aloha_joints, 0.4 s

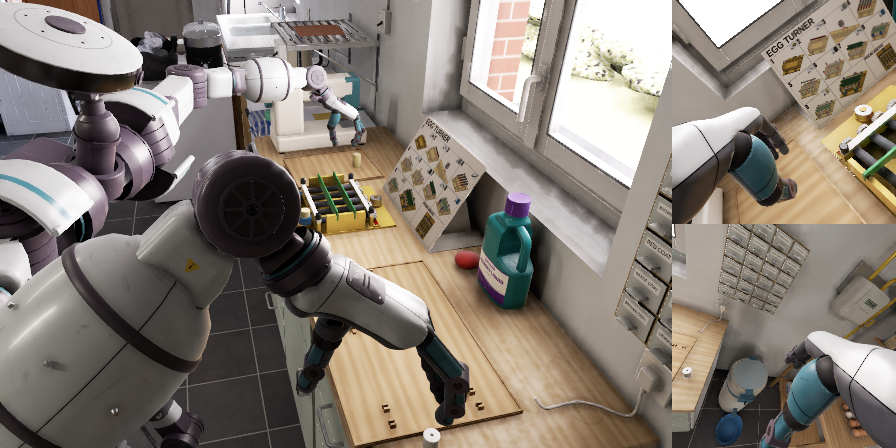R joints 98 72 -46 112 78 -94 34, 622 -423 481, 0 0 -100, 100 0 0, 119, tips 21 -14 152, 30 130 154, 6 130 155. L joints 119 106 -107 65 110 -52 -34, 375 998 147, 0 -1 -100, -97 -25 0, 45, tips 21 -26 153, 30 -90 155, 5 -91 155. Torso joints 519. Base. Camera 644 -823 922, -14 84 -52, 99 17 1
[2.083, 1.850, -1.869, 1.133, 1.916, -0.904, -0.593, 0.38, 0.021, -0.026, 0.153, 0.030, -0.090, 0.155, 0.005, -0.091, 0.155, 1.717, 1.263, -0.795, 1.947, 1.367, -1.647, 0.588, 1.00, 0.021, -0.014, 0.152, 0.030, 0.130, 0.154, 0.006, 0.130, 0.155, 0.519, 0.000, 0.000, 0.000]

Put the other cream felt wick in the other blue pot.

[2.016, 1.740, -1.912, 0.953, 1.885, -0.774, -0.354, 0.37, 0.021, -0.025, 0.153, 0.030, -0.090, 0.155, 0.005, -0.091, 0.155, 1.716, 1.262, -0.796, 1.947, 1.366, -1.647, 0.588, 1.00, 0.021, -0.013, 0.152, 0.030, 0.130, 0.154, 0.006, 0.130, 0.155, 0.518, 0.000, 0.000, 0.000]
